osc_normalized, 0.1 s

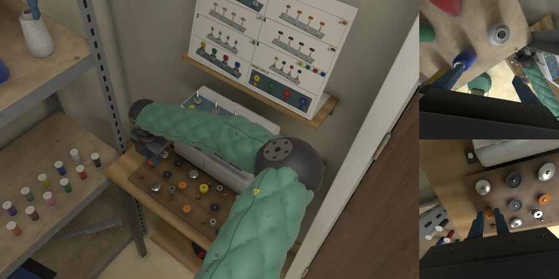R 884 -261 747, 0 0 -100, -66 -75 0, 23. L 902 -9 1260, 0 0 -100, 0 -100 0, 110. Camera 178 -373 1715, 63 -6 -78, -7 -100 2

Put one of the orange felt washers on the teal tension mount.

[-0.008, -0.014, 0.142, 0.000, 0.000, 0.000, 0.62, 0.000, 0.000, 0.000, 0.000, 0.000, 0.000, -1.00]
